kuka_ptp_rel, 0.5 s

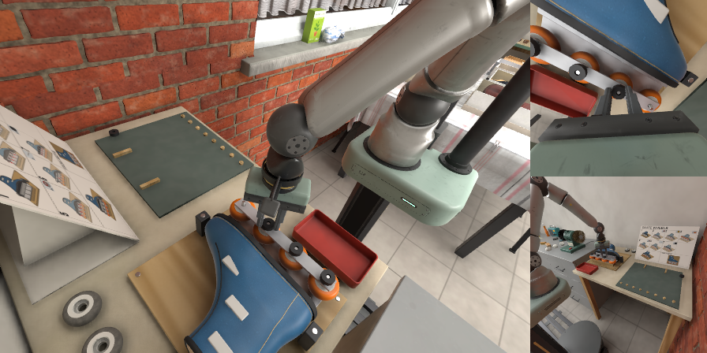R joints -25 35 -42 117 35 41 107, 485 -69 96, 1 0 -100, 56 -83 0, 24. Torso joints 524. Base. Camera 761 102 526, -59 -43 -69, -69 71 14

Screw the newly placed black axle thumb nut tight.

PTP_REL {A1 -0.39, A2 0.35, A3 -0.56, A4 -0.23, A5 0.24, A6 0.53, A7 1.83}
GRIP(35.2)
